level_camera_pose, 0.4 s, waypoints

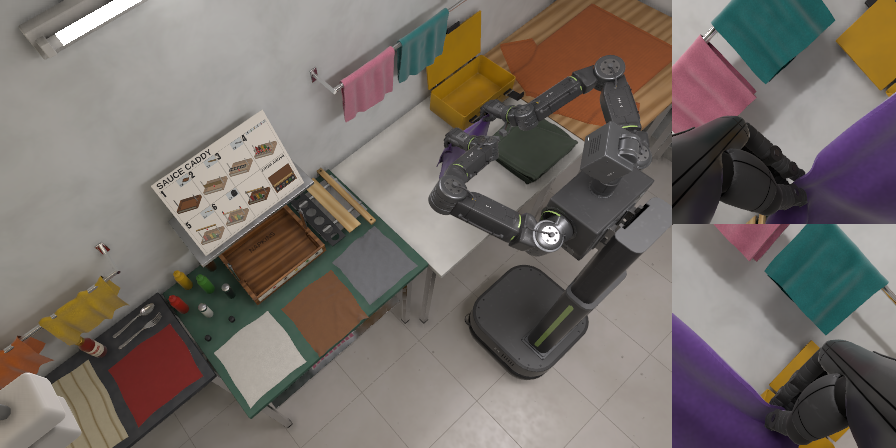R 401 1509 1254, -26 91 31, -59 -41 70, 1, tips 12 29 105, 15 44 106, 4 42 105, -11 39 102, -23 40 92. L 274 1509 1147, -26 91 31, 58 41 -70, 2, tips 14 -28 106, 23 -41 105, 4 -44 106, -11 -39 103, -23 -40 92. Base. Camera 1821, -9 87 48, 99 10 0
R600877564474591531441459570001t500500500i500500500m500500500r500500500l500500500 L569877537474591531558541430002t500500500i500500500m500500500r500500500l500500500 B500500500

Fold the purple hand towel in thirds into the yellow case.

R600877564474591531441459570000t503524490i501487495m500494496l500501500 L569877537474591531558541430000t502471488i494511495m500508496
